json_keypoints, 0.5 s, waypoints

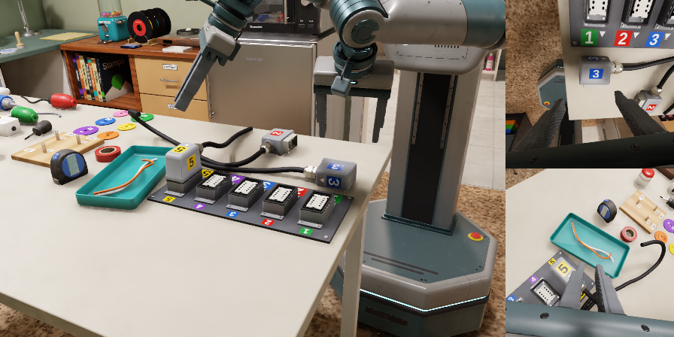R 767 -352 177, 27 -48 -83, -77 -63 11, 20. L 642 -42 117, -43 -16 -89, 27 -96 3, 90. Camera 1422 221 436, -76 -48 -44, -51 86 -4
{"right": {"points": [734.0, -294.0, 276.6, 782.4, -339.0, 174.4, 751.6, -364.1, 178.7]}, "left": {"points": [694.2, -23.9, 223.5, 657.1, -95.5, 119.0, 627.1, 10.5, 115.2]}}

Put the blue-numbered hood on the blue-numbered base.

{"right": {"points": [717.1, -305.6, 285.7, 767.9, -342.0, 181.4, 742.1, -371.9, 186.9]}, "left": {"points": [704.6, -62.9, 206.6, 661.7, -121.2, 96.2, 654.8, -11.2, 95.8]}}
